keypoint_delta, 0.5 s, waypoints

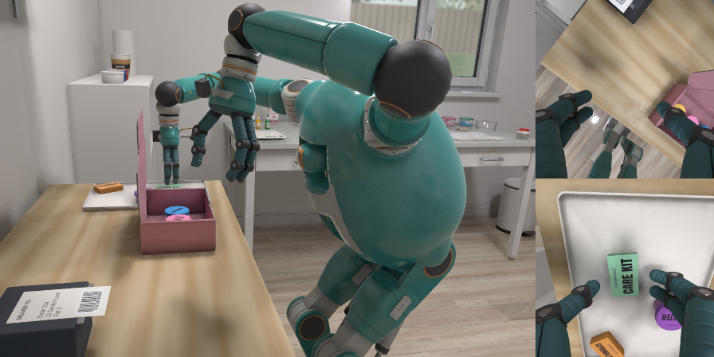R -273 347 1251, 0 100 -1, 29 0 -96, 62, tips 0 -40 145, 12 39 146, -12 40 147. L -80 181 729, -21 96 -16, -74 -5 67, 81, tips 0 50 146, 12 -49 147, -12 -49 147. Base. Camera 402, 1 27 96, 100 -4 0

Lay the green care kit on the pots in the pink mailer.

R500536499498500507502502499t500500500i500500500m500500500 L500500500503500497497500503t500501500i500499500m500499500 B500500500
